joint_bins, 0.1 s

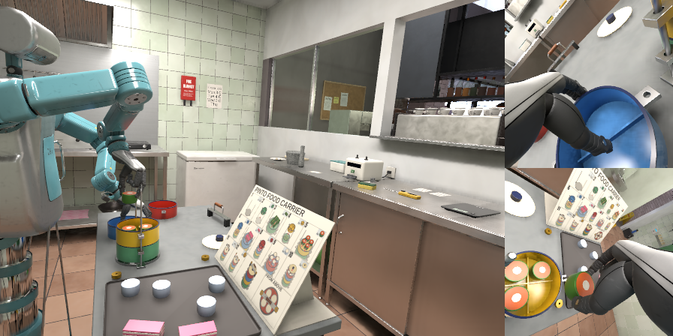R joints 113 5 -117 118 88 -98 150, 350 -93 1019, -15 -14 -98, 70 -71 -1, 27, tips 14 17 124, 15 74 125, 7 45 63. L joints 70 37 -119 117 7 -75 112, 388 151 820, 5 1 -100, -100 -3 -5, 78, tips 15 0 124, 21 -93 125, 4 -94 125. Torso joints 369. Base. Camera 273 -1104 1279, 45 88 -16, 89 -45 6

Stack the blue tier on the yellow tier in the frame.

117 125 121 123 118 131 132 31 128 128 128 128 128 128 128 128 128 128 126 126 125 127 129 131 190 128 126 128 128 130 128 128 130 128 128 128 128 128
